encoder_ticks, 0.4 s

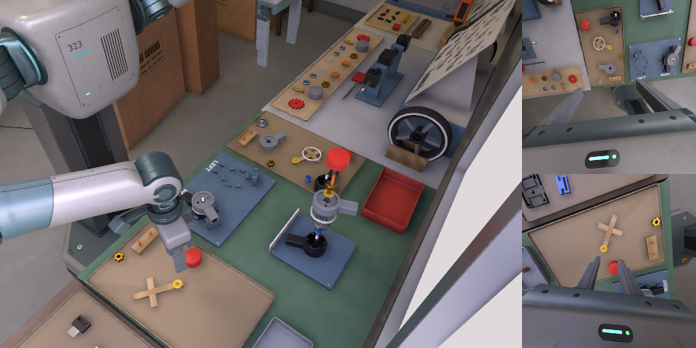R joints 102 46 -106 110 -85 80 -2, 573 -245 893, 0 0 -100, -90 44 0, 42. L joints 128 48 -100 112 119 -98 63, 498 256 1134, 0 0 -100, 0 -100 0, 128. Torso joints 636. Base. Camera 941 -518 1642, -35 58 -74, 83 55 4
3208,2569,841,3298,1084,2957,2027,42,3499,2600,906,3320,3407,938,2766,128,636,0,0,2048

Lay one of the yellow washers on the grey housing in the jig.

3175,2582,806,3271,1048,2913,2123,42,3500,2599,906,3318,3409,936,2766,128,634,0,0,2048
